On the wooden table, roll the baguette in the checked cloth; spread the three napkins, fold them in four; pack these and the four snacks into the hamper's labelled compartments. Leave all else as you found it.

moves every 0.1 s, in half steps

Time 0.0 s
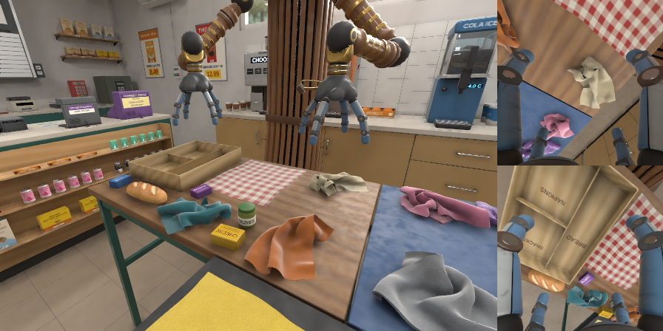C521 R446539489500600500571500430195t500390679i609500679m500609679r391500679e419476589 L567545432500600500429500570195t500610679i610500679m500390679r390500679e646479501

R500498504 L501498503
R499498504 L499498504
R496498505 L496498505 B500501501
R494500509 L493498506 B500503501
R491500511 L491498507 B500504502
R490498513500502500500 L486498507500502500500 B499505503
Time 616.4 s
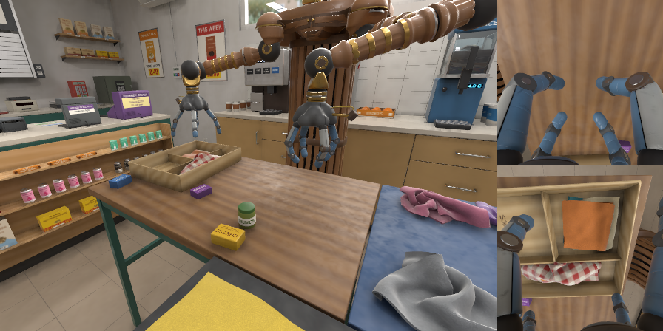C521 R434561520500600500598500519195t500390679i645500658m500610679r354500657e421487624 L550563425500600500519500402080t500550679i550500678m500450679r450500679e650460424

R536498497 L536500497 B507485500
R536498497 L536500497 B507485500
R538498498 L538498498 B508485500
R536498497 L535498499e523490507 B508485500
R536500497e497500481 L536500497 B508485500
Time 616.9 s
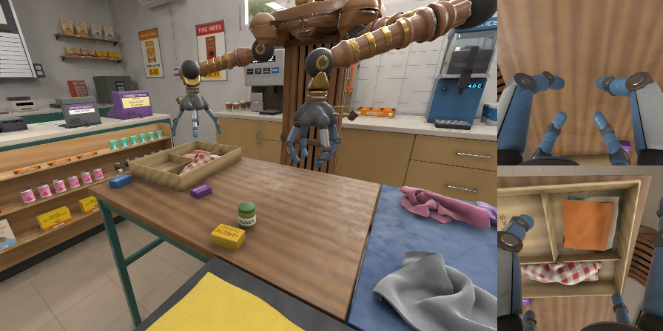C521 R434560520500600500598500519195t500390679i645500658m500610679r354500657e412489623 L550563424500600500519500402080t500550679i550500678m500450679r450500679e650458427

R535498499 L535498499 B508485500
R535498499 L534498496 B508485499
R535500499 L533500498 B508485499
R533498498 L533498498 B507486500
R533498498 L533498498 B507486500
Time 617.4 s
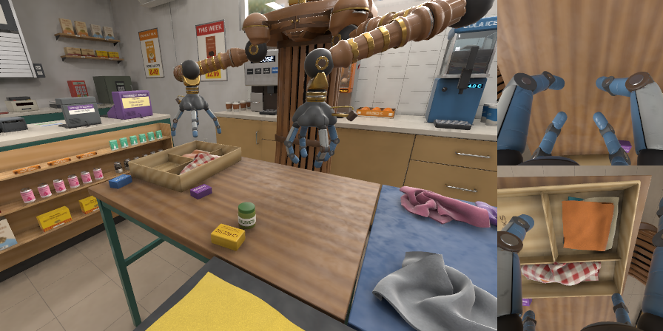C521 R434560521500600500598500519195t500390679i645500658m500610679r354500657e402490620 L550563424500600500519500402080t500550679i550500678m500450679r450500679e648457431

R533498498 L535498499 B507486500
R530498499 L532498500 B507486500
R529500499 L530500499 B507487500
R529500499 L529500499 B507487500
R530498499 L529500499 B507488500
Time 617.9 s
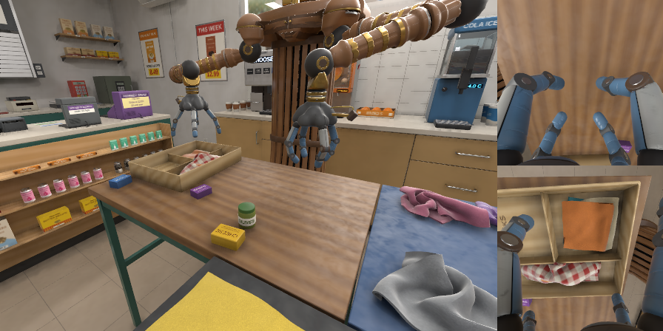C521 R434560521500600500598500519195t500390679i645500658m500610679r354500657e394491617 L550563425500600500519500402080t500550679i550500678m500450679r450500679e648456435

R529498499 L528498500 B506488500
R526498500 L529498499 B506488500
R526498500 L526498500e514494508 B506489500
R526500500 L523498501e512492507 B506490500
R524500499 L522500498 B505490500
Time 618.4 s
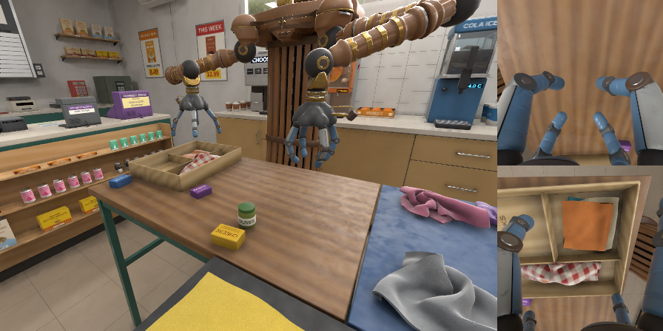C521 R434560521500600500598500519195t500390679i645500658m500610679r354500657e386493613 L550563425500600500519500402080t500550679i550500678m500450679r450500679e647455439

R522498500 L522500498 B505490500
R519498501 L521498502 B505491499
R519500501 L519498501 B504492499
R518500499 L517498500 B504492500
R517498500 L517498500 B504493500
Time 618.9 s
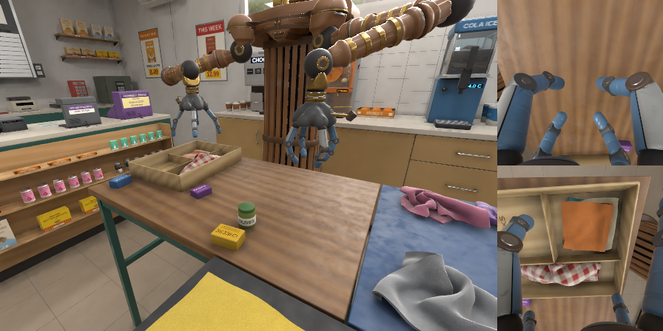C521 R434560521500600500598500519195t500390679i645500658m500610679r354500657e381494611 L550563425500600500519500402080t500550679i550500678m500450679r450500679e646454442

R514498502 L515498500 B503494500
R513500501 L513498499 B503495500
R513498501 L511498500 B503495500
R511498500 L508498501 B502496500
R506500500 L508500501 B501496500
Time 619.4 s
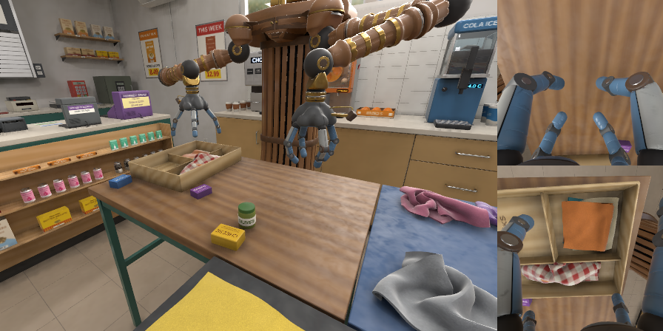C521 R434560521500600500598500519195t500390679i645500658m500610679r354500657e378495609 L550563425500600500519500402080t500550679i550500678m500450679r450500679e645454444

R506500502 L507498503 B501497500
R505498504 L506498502 B501498500
hold
R502500501
R502500501 L501498503
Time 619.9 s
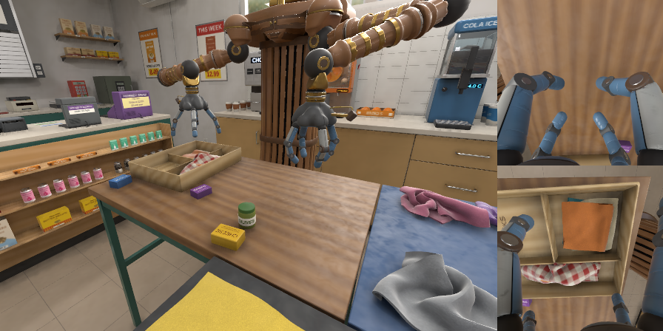C521 R433560521500600500598500519195t500390679i645500658m500610679r354500657e377495608 L550563425500600500519500402080t500550679i550500678m500450679r450500679e645454445

hold
hold
R501500498t500501500m500499500 L496498499
R501500492500498500500t500503500m500497500 L490496494t500499500m500501500
R502498484500496500500t500505501i499500501m500493502r501500501 L483496484m500501500r501500500
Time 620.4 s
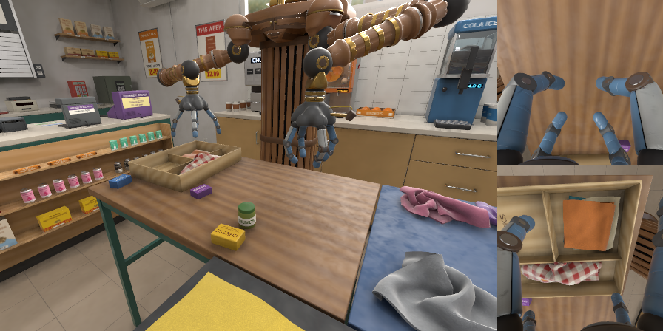C521 R434560519500600500598500520195t500392679i645500658m500607679r354500657e377495607 L548563423500600500519500402080t500550679i550500678m500451679r450500679e644454444

R505498476500494500500t500502500i501500500m500498500r499500500 L475496477m500500499
R508500469500492500500t500501501m500497501r500500501 L467494474m500499500
R508500464500492500500t500506502i496500503m500491503r505500504 L465494469m500499500
R507498462498492499500t500503499i499500500m500497499r501500500 L463494468e458504477
R508498464497492501500t500502499i502500498 L464494471e455500478
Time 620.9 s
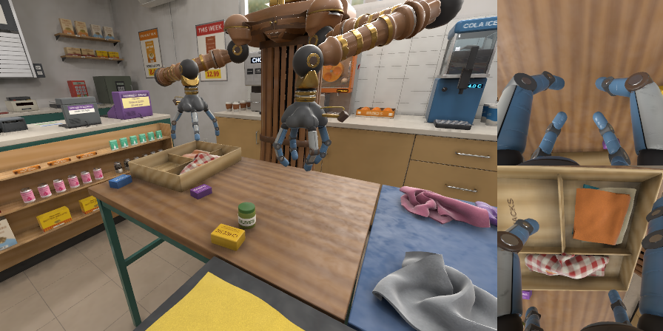C521 R436560509500600500596500527182t500398680i640500663m500600680r360500663e377495597 L539562415500600501519501402079t500549679i550500678m500450679r451500679e635455439

R510498465497494501500t500501499m500501498 L464494472i499500500m500501500
R508498464500492500500t500503499m500498499 L464494472
R508498464500492500500t500504500m500496500 L466494471
R509500463498492499500t500504500m500496500 L467496474
R509498463498492499500t500503500m500496500 L469496475
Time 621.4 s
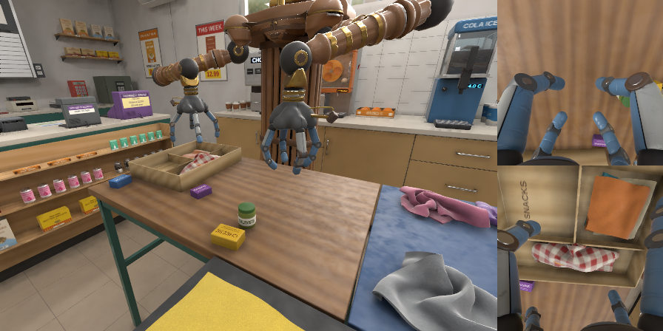C521 R438561498500600500594500535175t500403679i643500660m500597679r360500663e379494585 L529561406500600501519501402079t500549679i549500678m500451679r451500679e625457435

R508498464498492499500t500503500m500496500 L468496477i501500500e461506484
R508498464497492501500t500502500m500496500 L468496477t500496499i496500499m500505499r505500499e457502485
R510500465499492502500t500503500m500495500e511494457 L468496477t500499500i499500500m500501500r501500500
R510498465500492500500t500503500m500495500e512492460 L470498479t500496499i495500499m500505499r505500499
R509496463498494499500t500505500m500495500e510490465 L470496479t500501501i501500501m500498501r498500501
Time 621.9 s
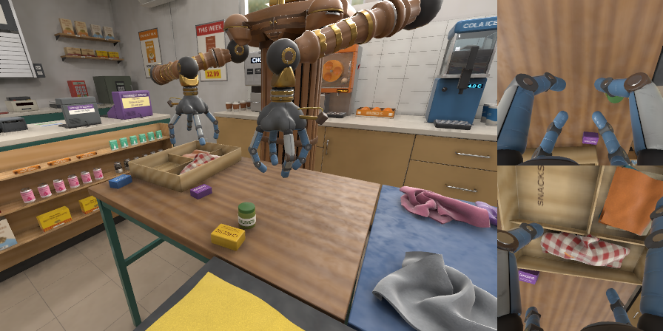C521 R440560488500600501591500542163t500408679i643500660m500590679r360500663e381492575 L520561399500600501519501402072t500546678i546500678m500454678r454500678e616457431

R510500465498492499500t500503500m500495500e512500464 L471500482498498499500
R510498465497492501500t500505500m500495500e513498462 L471496482r498500501
R510500465497492501500t500502500m500496500 L473496483m500499500
R510500465500492500500t500505500m500495500 L473498483
R508498464500492500500t500503500m500496500 L474498483
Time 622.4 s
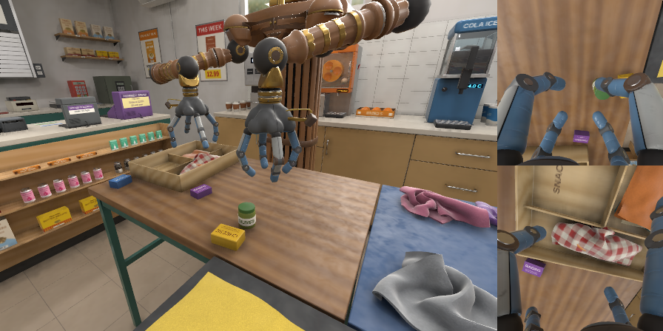C521 R442561477500600501587500549150t500414679i643500660m500583679r360500663e384491564 L512561393500600500520500402076t500548679i548500679m500452679r452500679e607459429

R510498463498492499500t500505500m500495500 L474498485
R510498463498492499500m500496500 L474500485
R510498465498492499500t500505500m500495500 L475502488t500499500i499500500m500501500r501500500
R510500463497492501500t500501500m500498500 L477506488
R511500461499492502500t500503500i501500499m500492500r496500496 L477510488
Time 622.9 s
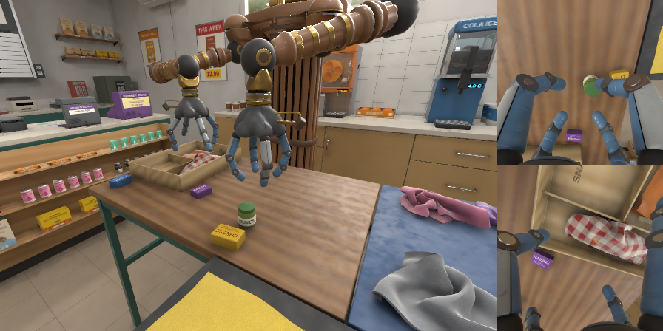C521 R445561466500600500583500556139t500419679i643500660m500578679r360500663e389490555 L505562389500600500520500402075t500547679i547500679m500453679r453500679e599462428

R512500460500492500500t500500499i503500497m500498500r494500495 L476514490
R513502458498490499500t500506500m500495500 L478518491
R513504458497490501500t500510500m500496500e525494460 L478520491
R513504458497492501500t500503500i502500498m500494500r498500498e525490460 L480520492
R512504460498492499500i503500497m500498500r499500499 L481520494
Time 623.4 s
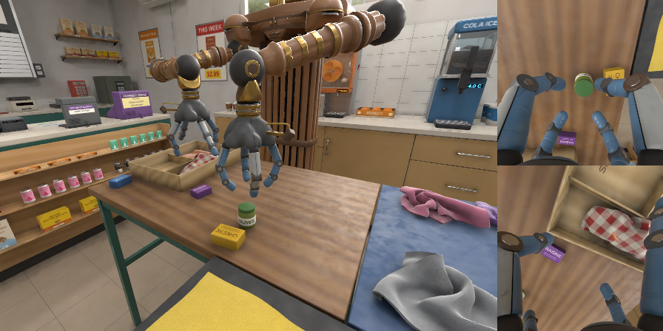C521 R449562453500600501578500563124t500426679i642500661m500570679r355500659e395488544 L499568386500600500520500402074t500547679i547500679m500453679r453500679e591467427

R514504460498492499500t500502500m500495500 L484518496
R513504462497492501500t500507500m500495500 L488510497e478510500
R512506464497490501500t500512500 L493504501e483506500
R512506466498490499500t500505500m500495500 Le489506500
R511506468498492499500t500505500m500495500
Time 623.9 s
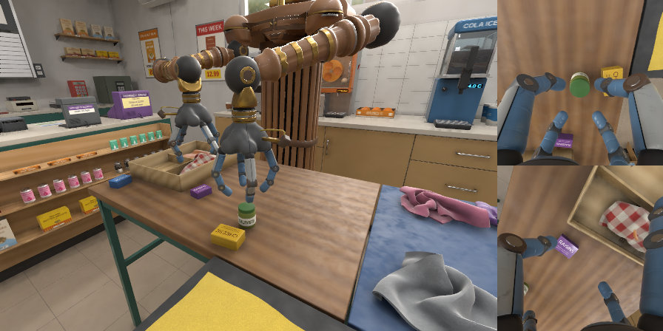C521 R452564442500600500572500570110t500435679i642500661m500564679r354500658e402489535 L497570385500600500520500402074t500547679i547500679m500453679r453500679e588469427

R509510471499492502500t500505500m500495500
R508510475499490502500m500495500 L499498504
R506510479498492499500t500505500m500495500
R503510482498494499500t500505500m500495500
R503514486t500505500m500495500e519500486
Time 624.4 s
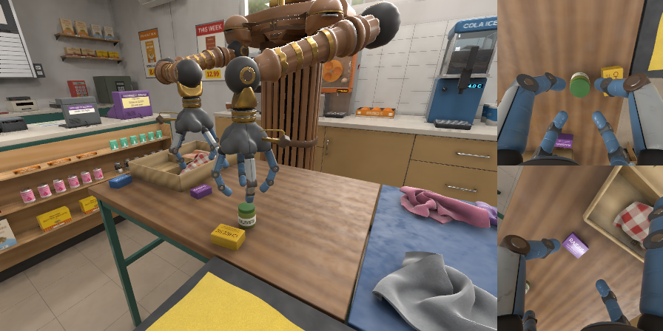C521 R454568435500600501566500575095t500442679i642500661m500557679r354500658e408489529 L497571385500600500520500402074t500547679i547500679m500453679r453500679e588469427

R504520489498496499500t500505500m500495500
R502520490t500502500m500497500
R500520494t500506499i502500498m500492498r502500502
R501512496t500502500i504500496m500498500r500500499
R500506500499500502500t500504499i504500496m500494499r501500500
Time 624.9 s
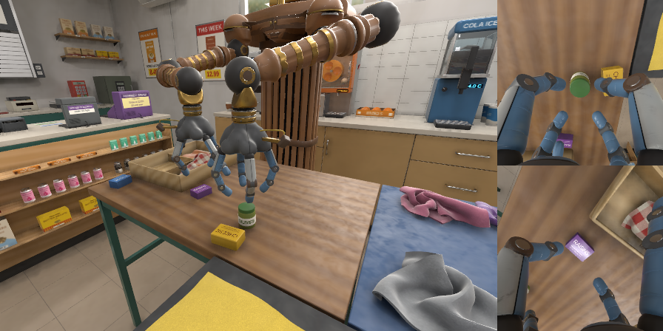C521 R454573432500600500565500576082t500448678i641500662m500550678r356500660e411491527 L497571385500600500520500402074t500547679i547500679m500453679r453500679e588468427

R499502502t500500501i503500497m500502501r499500499
Rr497500497
Ri503500497r497500497
Ri503500497r495500496
Ri503500497
Rr495500496
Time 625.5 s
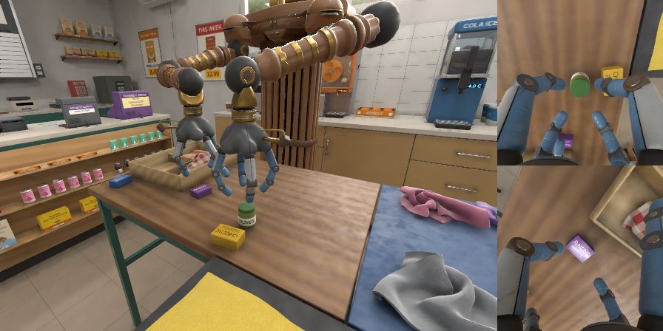C521 R454573432500600500565500576083t500448679i637500665m500551679r357500660e411491527 L497571385500600500520500402074t500547679i547500679m500453679r453500679e588468427

R499498504i505500496r496500497 L499496504
R498498506i506500495r498500498 L496496505
R498498506
Ri505500496
Ri505500496r498500498
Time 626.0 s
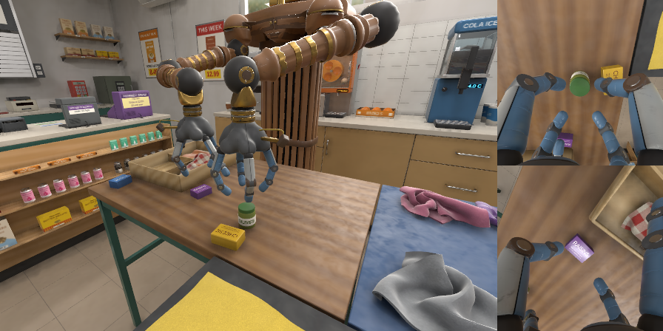C521 R454573432500600500565500576083t500448679i640500663m500551679r356500659e411491527 L496570385500600500520500402074t500547679i547500679m500453679r453500679e588468427

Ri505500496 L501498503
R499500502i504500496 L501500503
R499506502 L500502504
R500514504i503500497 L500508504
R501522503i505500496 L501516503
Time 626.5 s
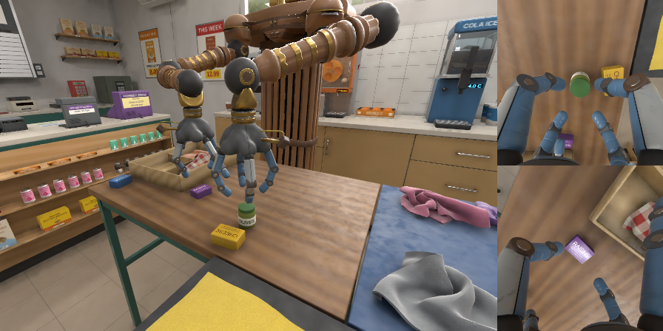C521 R454575432500600500565500576083t500448679i642500661m500551679r356500659e411492527 L497572385500600500520500402074t500547679i547500679m500453679r453500679e588469427

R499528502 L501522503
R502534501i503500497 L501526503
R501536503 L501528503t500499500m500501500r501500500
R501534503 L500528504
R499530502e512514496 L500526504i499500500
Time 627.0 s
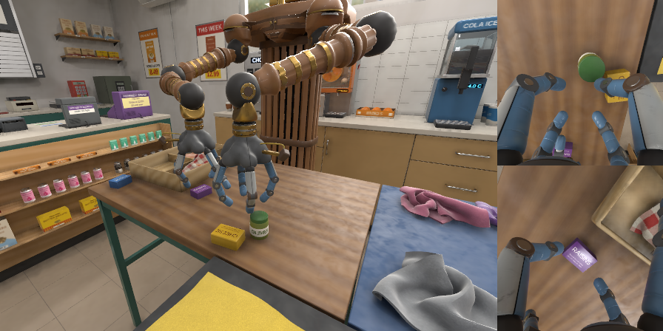C521 R454585432500600501565500576083t500448679i646500657m500551679r356500659e413497527 L497579385500600500520500402073t500546679i547500679m500454679r453500679e587474427

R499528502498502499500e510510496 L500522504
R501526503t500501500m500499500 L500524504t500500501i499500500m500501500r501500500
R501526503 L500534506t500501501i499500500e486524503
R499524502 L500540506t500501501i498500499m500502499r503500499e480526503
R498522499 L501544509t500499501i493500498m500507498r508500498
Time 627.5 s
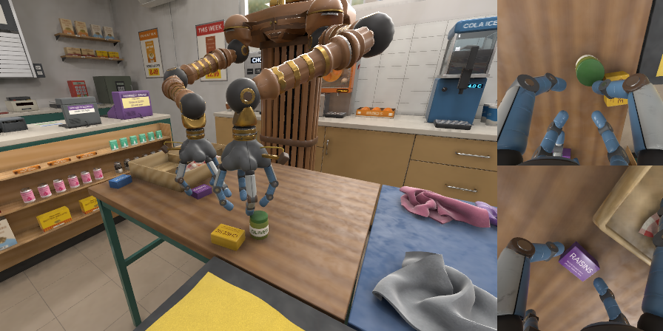C521 R455592432500600500566500575082t500449679i646500657m500551679r356500659e415500527 L497582384501600495520495402067t500541676i545500679m500455679r455500679e586475427

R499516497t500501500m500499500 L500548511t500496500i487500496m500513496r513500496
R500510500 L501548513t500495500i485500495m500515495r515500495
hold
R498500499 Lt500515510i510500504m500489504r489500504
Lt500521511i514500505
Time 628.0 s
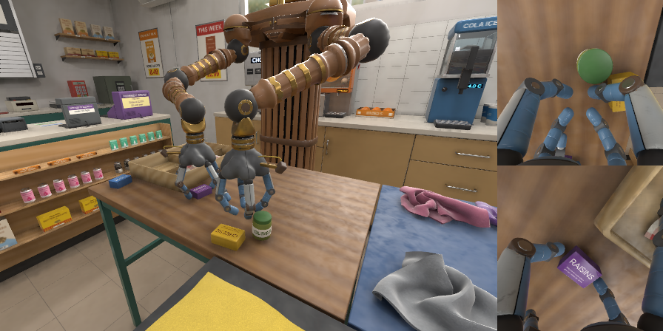C521 R454595432500600500566500575080t500450679i646500657m500550679r356500659e416502527 L497589385501600498519498402048t500535675i532500675m500468675r468500675e584479428

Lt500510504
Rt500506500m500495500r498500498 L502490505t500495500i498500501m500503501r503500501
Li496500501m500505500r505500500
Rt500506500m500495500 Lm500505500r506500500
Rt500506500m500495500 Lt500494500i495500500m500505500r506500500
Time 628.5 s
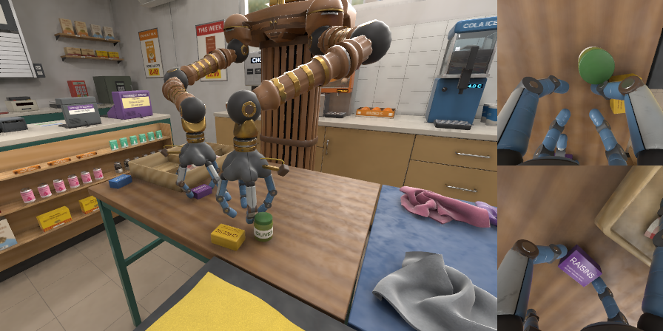C521 R454594432500600500566500575070t500456679i646500657m500546679r357500660e416501527 L497588385500600500520500402059t500539679i540500679m500461679r461500679e585479428

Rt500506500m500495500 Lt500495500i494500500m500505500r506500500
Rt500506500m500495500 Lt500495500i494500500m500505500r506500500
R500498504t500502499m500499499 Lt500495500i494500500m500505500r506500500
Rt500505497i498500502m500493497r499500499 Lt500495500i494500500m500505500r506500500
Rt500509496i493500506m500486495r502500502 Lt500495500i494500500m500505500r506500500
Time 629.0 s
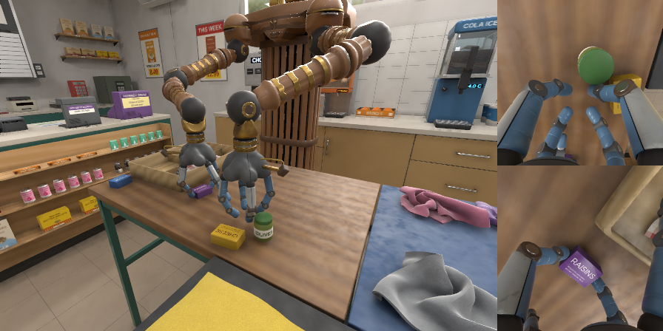C521 R454595432500600500566500575062t500461679i646500657m500542679r357500660e416501527 L497588385500600500520500402043t500530679i531500679m500468679r470500679e585479428

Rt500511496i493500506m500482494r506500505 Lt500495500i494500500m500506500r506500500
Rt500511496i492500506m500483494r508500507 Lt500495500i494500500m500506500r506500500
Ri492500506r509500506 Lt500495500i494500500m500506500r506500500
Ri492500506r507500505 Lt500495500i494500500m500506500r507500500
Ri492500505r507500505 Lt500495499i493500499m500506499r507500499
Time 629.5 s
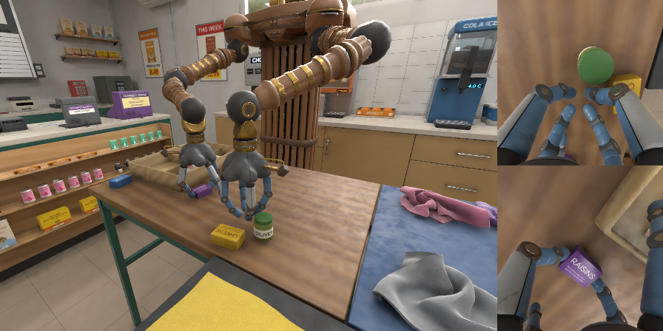C521 R454595432500600500566500575060t500462679i634500667m500541678r368500669e416502527 L497588385500600500520500402027t500523679i523500680m500476679r479500680e585479428

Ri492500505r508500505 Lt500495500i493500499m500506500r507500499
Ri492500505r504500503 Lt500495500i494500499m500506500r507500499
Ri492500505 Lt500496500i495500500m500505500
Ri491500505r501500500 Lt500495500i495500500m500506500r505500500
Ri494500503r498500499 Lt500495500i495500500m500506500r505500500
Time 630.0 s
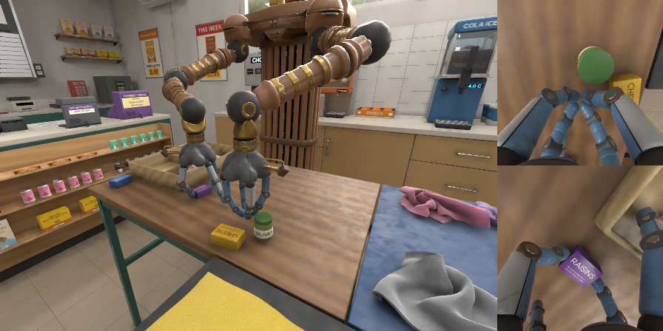C521 R454595432500600500566500575060t500462679i622500675m500541678r374500673e416502527 L497588385500600500520500402011t500515679i514500679m500484679r488500679e585479428

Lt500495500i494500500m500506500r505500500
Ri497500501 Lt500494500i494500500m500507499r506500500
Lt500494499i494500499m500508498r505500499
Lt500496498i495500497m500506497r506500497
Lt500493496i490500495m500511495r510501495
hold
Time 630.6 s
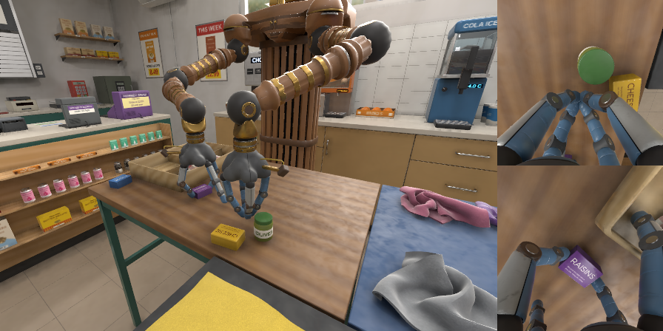C521 R454595432500600500566500575060t500462679i616500677m500541678r373500672e416502527 L497588385500600500520500402004t500512680i511500681m500488681r490500681e585479428

hold
R499496502t500510496i499500500m500485495 L499496502r509500496
R499492502t500509497m500487496 L499494502
R500486504t500508497m500489496 L499490504t500495497i494500496m500507495r506499496
R500482504 L500488504t500497498i497500498m500504497r502499497
R499476502t500507497m500490496 L501486503t500504498i505500498m500497497r494499497
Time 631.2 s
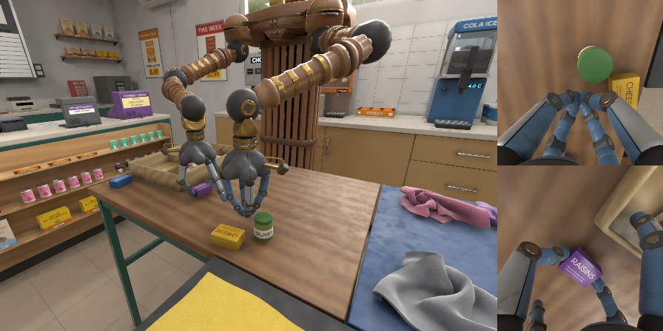C521 R454592432500600500566500575060t500462679i615500677m500541679r373500672e415501527 L497587385500600500520500402005t500512680i511500680m500488681r490500681e585478428

R499472502t500507498 L501484503t500500498i501500498m500501498r498500498
R499468504t500506498m500491497 L499484504t500505499i505500499m500496498r494500499
R499466504 L499484504t500502500i503500500m500497499r496500500
R499464504 L499486504t500507500i507500500m500493500r493500500
R498464506 L500486504t500502500i503500500m500497500r497501500
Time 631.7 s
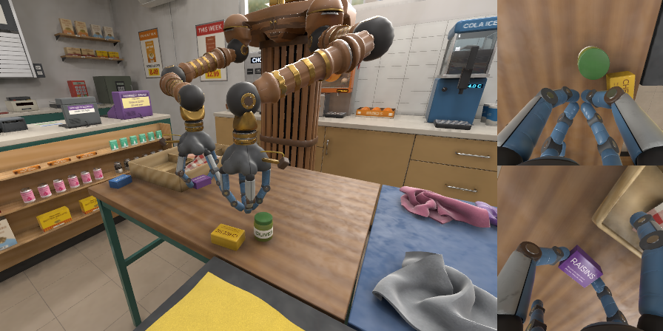C521 R454584432500600500566500575060t500461679i615500677m500541678r373500672e413497527 L497583385500600500520500402014t500517679i516500679m500483678r483499678e586476428

R497460507e493478495 L500484504t500506500i507500500m500494500r494501500
R496458509 L499484502t500503500i504500500m500497500r497500500
R496460509 L500484500t500506500i507500500m500494500r494500500
R497464507 L503484497t500503500i503500500m500497500r497500500e494492500
R498474506 L506484496t500505500i506500500m500494500r494500500
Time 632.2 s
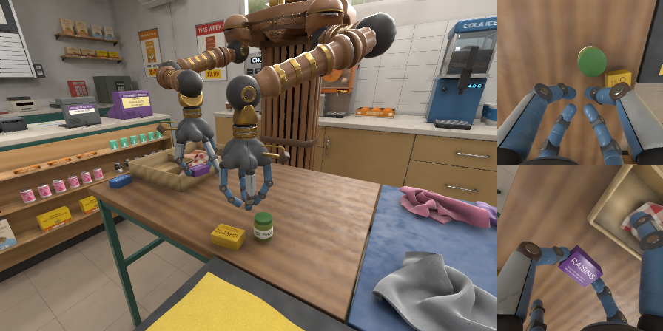C521 R453574433500600499566501575060t500461679i615500677m500541678r373500672e409492528 L497580385500600500520500402028t500524679i524500678m500477678r477500678e587474427

R499484504 L506482496i503500501m500496501r496500501
R499492504 L507484494t500505501i506500501m500494501r494500501
L507486492t500503500i503500500
R499498504500502500500 L509486493t500505500i506500500m500494500r494500500
L510488491t500502500i502500500m500498500r498500500
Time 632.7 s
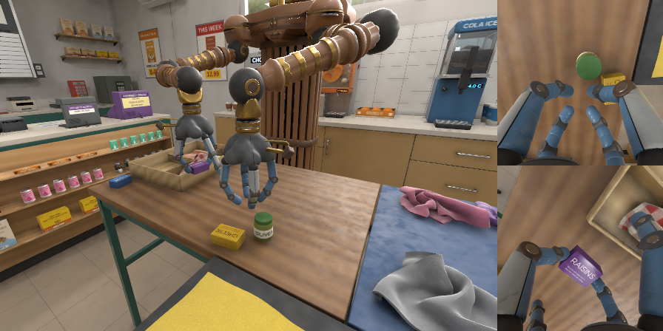C521 R453572433500600500566500575060t500461679i615500677m500541678r373500672e409491528 L499576382500600500520500402041t500530679i530500679m500470679r470500679e589472427

R501498503500500500500 L510492491t500506500i506500500m500494500r494500500
L508496490t500502500i503500500m500497500r497500500
L511498489t500506500i507500500m500494500r494500500
R499498504 L511498489t500502500i503500500m500498500r498500500
L512498487t500506500i506500500m500494500r494500500
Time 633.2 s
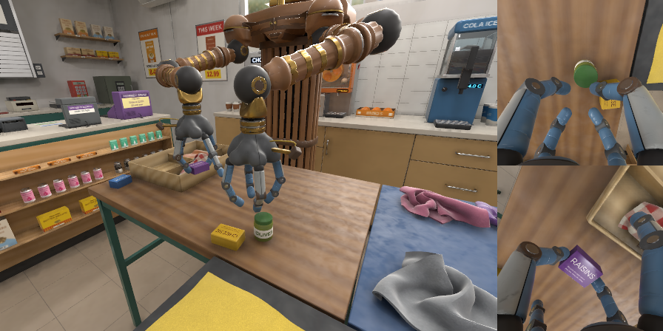C521 R453572433500600500566500575060t500461679i615500677m500541678r373500672e409491528 L502575379500600500520500402054t500537679i537500679m500464679r464500679e590473427

L514498486t500502500i502500500m500497500r497500500e493504501
L517500485t500506500i506500500m500493500r493500500e494504500
L517502485t500502500i503500500m500497500r497500500e492510499
L517502485t500505500i506500500m500495500r495500500e495512502
L515498484t500502500i503500500m500498500r498500500e493506501
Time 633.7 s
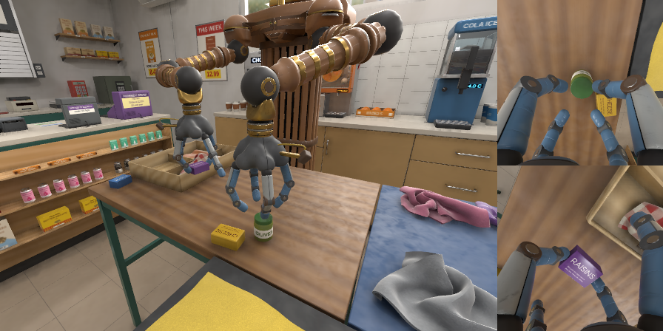C521 R453572433500600500566500575060t500461679i615500677m500541678r373500672e409491528 L507576373500600500520500402065t500542679i543500679m500457679r457500679e591473427

L509502493t500504500i504500500m500496500r496500500
L505502498
L503496499r498500500
hold
hold
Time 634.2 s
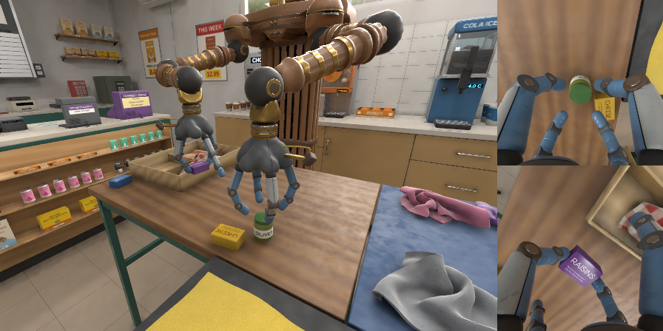C521 R453572433500600500566500575060t500461679i615500677m500541678r373500672e409491528 L508577372500600500520500402073t500546679i546500679m500454679r454500679e591473427

R495498507500504500500 L497496503500502500500
R490496509500508500500 L491496501500506500500t500501500i501500500m500499500r499500500
R480496513500514500500 L485494500500510500500
R470496520500520500500 L478492500500514500500t500502500i502500500m500498500r497500500
R464494524500524500500 L473492498500518500500r498500500
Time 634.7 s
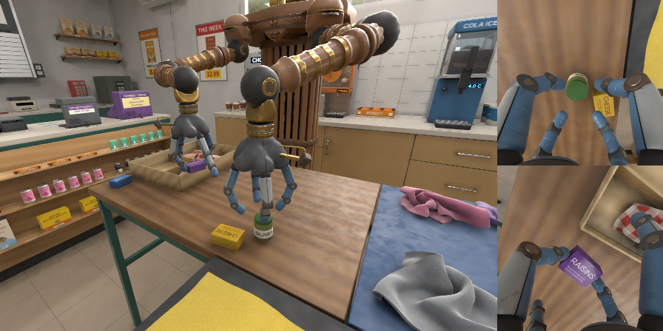C521 R449571436500600500574500567060t500461679i615500677m500541678r373500672e406492532 L505576371500600500512500401075t500547679i547500679m500453679r453500679e588474427

R459494527500526500500e478500523 L471494497500520500500t500502500i502500500m500498500r498500500
R457496526500528500500 L471496497498520499500t500502500i502500500m500498500r498500500
R457496526500530500500 L473496498497520501500t500502500i502500500m500498500r498500500
R457496528500530500500 L474496496499520502500t500502500i502500500m500498500r498500500
R457496528500528500500 L473496498500522500500t500502500i502500500m500498500r498500500e454506503
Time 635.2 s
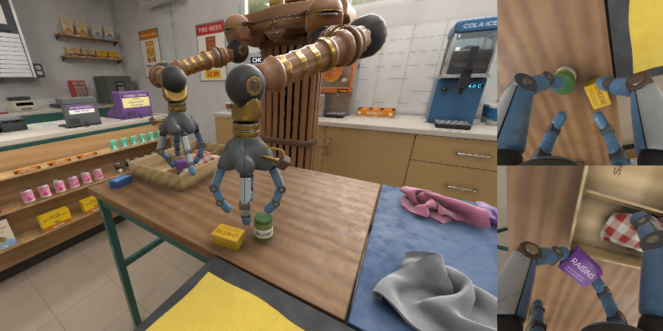C521 R437571443500600500590500544060t500461679i615500677m500541678r373500672e399493540 L497575369500600500493500400081t500550679i550500679m500450679r450500679e580475428

R457498528500528500500 L475498498498520499500t500502500i502500500m500498500r498500500
R457498528500528500500 L475500498498520499500t500502500i502500500m500498500r498500500
R458498529500528500500 L477504497500520500500t500502500i502500500m500498500r498500500
R457498528502530501500e483502526 L475506497499520502500t500502500i502500500m500498500r498500500
R457500528502530501500e484498524 L477508497497520501500i502500500m500498500
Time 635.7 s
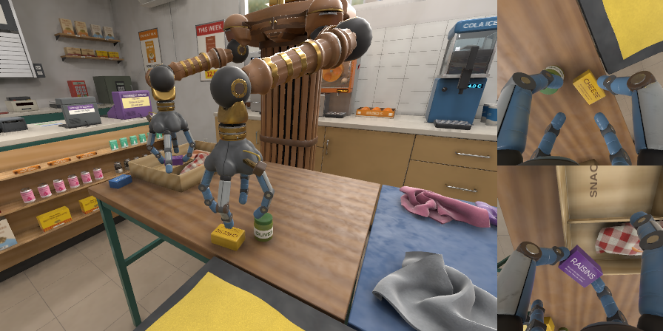C521 R425571450500600500598500517060t500461679i615500677m500541678r373500672e393494550 L490577368500600501473501404087t500554679i553500679m500447679r447500679e572477428

R457500526500528500500 L477508499498518499500t500502500i502500500m500498500r498500500
R457500528500528500500 L481506499500516500500
R456502530500528500500 L485508500500516500500
R457504528500528500500 L491506501498512499500
R457506528500530500500 L495502502497506501500
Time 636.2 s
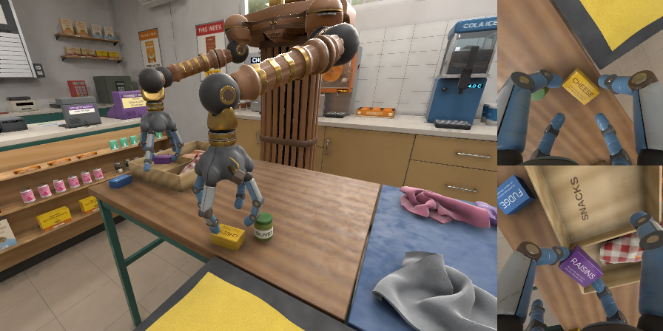C521 R414571457500600500600500492060t500461679i615500677m500541678r373500672e388496560 L486579367500600501459501409091t500555679i555500679m500445679r445500679e565480430

R457506528502530501500 L497500501
R457506526502528501500e492502520 L501498503500500500500
R457508526500528500500 L501498503
R457508528500528500500
R460508525500526500500
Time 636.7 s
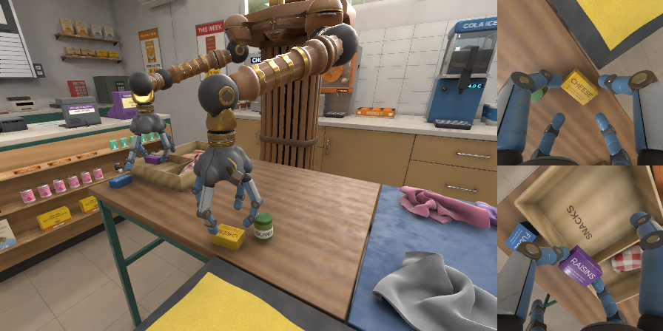C521 R401574465500600500592500462060t500461679i615500677m500541678r373500672e385499568 L485580367500600500457500410091t500555679i555500679m500445679r445500679e564480430

R466506521500522500500
R476504516500516500500
R489502511499510502500
R496500505
hold
